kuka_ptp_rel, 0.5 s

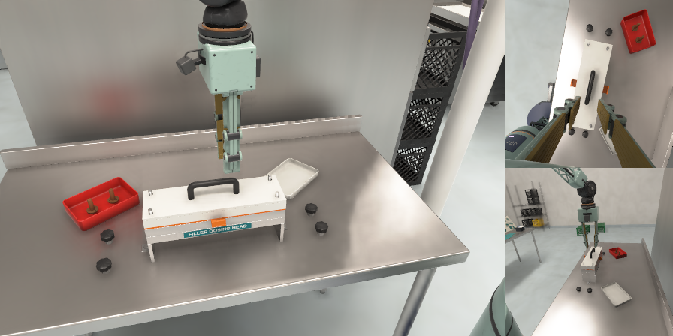R joints 38 23 108 0 49 -41, 569 -418 1080, 0 0 -100, 5 -100 0, 45. Torso joints 80. Base. Camera 674 234 1505, -19 -80 -57, -97 23 1

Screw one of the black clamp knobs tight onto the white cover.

PTP_REL {A1 7.49, A2 -3.41, A3 10.88, A4 0.30, A5 -7.65, A6 -18.88}
